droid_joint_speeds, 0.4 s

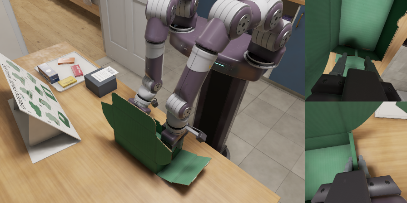R joints -18 44 51 81 30 -32 -14, 488 -114 846, 57 -10 -82, -2 -99 11, 18. L joints -10 50 19 86 0 25 -79, 481 115 901, 0 0 -100, -100 -1 0, 55. Torso joints 809. Base. Camera 930 385 1617, -56 -47 -68, -66 75 3

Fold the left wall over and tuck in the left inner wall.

[0.00, -0.03, 0.00, 0.02, 0.00, 0.01, -0.01, 0.85, 0.37, -0.31, -0.02, 0.20, 0.41, 0.15, 0.76, 0.67, 0.001, 0.000, 0.000, 0.000]
